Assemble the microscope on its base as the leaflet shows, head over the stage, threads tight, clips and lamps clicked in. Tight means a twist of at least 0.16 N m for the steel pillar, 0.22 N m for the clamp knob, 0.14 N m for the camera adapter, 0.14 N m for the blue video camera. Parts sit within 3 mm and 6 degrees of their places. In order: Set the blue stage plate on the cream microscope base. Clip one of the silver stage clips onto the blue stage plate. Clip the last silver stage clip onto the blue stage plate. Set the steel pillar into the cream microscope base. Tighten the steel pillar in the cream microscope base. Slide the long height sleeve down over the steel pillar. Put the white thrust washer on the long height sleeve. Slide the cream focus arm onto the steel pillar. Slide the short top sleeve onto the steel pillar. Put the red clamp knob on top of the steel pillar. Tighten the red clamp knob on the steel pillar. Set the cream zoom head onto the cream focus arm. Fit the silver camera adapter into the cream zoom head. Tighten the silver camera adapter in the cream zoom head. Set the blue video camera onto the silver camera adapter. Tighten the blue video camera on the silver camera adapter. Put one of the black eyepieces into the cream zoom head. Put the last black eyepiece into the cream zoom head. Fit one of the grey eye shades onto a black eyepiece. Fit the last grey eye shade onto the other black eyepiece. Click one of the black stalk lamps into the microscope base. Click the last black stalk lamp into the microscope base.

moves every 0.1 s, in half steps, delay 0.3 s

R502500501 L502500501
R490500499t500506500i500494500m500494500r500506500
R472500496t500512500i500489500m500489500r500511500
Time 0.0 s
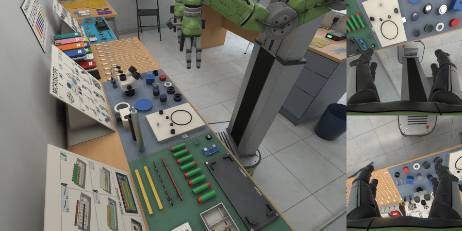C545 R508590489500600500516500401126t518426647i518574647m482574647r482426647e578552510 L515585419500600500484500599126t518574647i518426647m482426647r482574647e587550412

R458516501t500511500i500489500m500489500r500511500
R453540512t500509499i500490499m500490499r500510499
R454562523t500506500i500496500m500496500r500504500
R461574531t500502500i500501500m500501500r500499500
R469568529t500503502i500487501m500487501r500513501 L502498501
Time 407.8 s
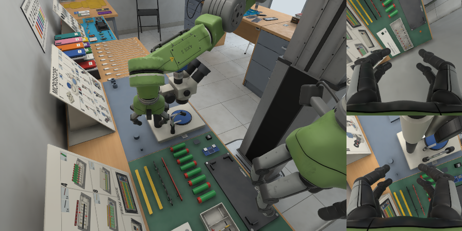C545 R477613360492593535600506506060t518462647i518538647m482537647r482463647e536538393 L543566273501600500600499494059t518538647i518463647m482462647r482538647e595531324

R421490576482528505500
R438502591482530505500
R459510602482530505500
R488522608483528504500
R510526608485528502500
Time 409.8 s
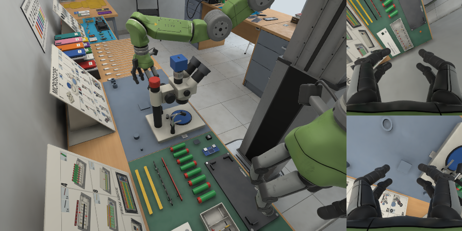C545 R467622427501600500580499440060t518462647i518538647m482538647r482463647e543562438 L543566274501600500600499494059t518538647i518463647m482462647r482538647e595531324

hold
hold
hold
hold
hold
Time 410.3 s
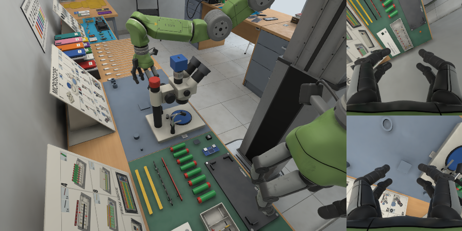C545 R467622427501600500580500440060t518462647i518538647m482538647r482463647e543562438 L543566274501600500600499494059t518538647i518463647m482462647r482538647e595531324

hold
hold
hold
hold
hold
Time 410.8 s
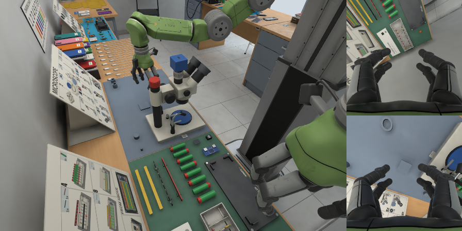C545 R467622427501600500580500440060t518462647i518538647m482538647r482463647e543562438 L543566274501600500600499494059t518538647i518463647m482462647r482538647e595531324

done
